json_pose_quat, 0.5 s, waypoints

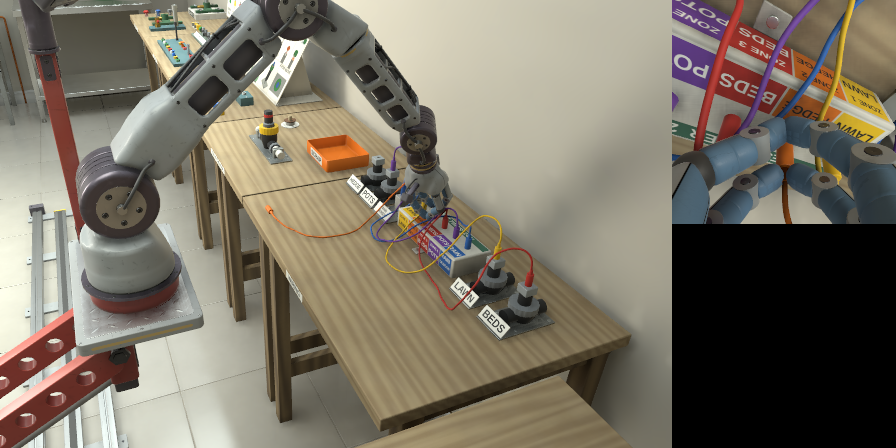R 937 55 935, 36 20 -91, -50 87 -1, 0, tips 18 -3 145, 18 6 145, -18 9 147, -18 -8 147. Base. Camera 240 -952 1602, 35 78 -51, 92 -40 2
{"arm": {"position": [0.937, 0.055, 0.935], "rotation": [0.205, -0.253, 0.944, 0.051], "gripper": 0.000, "thumb": [0.018, -0.003, 0.145], "index": [0.018, 0.006, 0.145], "middle": [-0.018, 0.009, 0.147], "ring": [-0.018, -0.008, 0.147]}, "base": [0.000, 0.000, 0.000]}

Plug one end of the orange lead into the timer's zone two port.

{"arm": {"position": [0.937, 0.054, 0.917], "rotation": [0.203, -0.253, 0.945, 0.051], "thumb": [0.018, 0.029, 0.120], "index": [0.018, -0.039, 0.106], "middle": [-0.018, -0.040, 0.105], "ring": [-0.018, 0.041, 0.104]}}
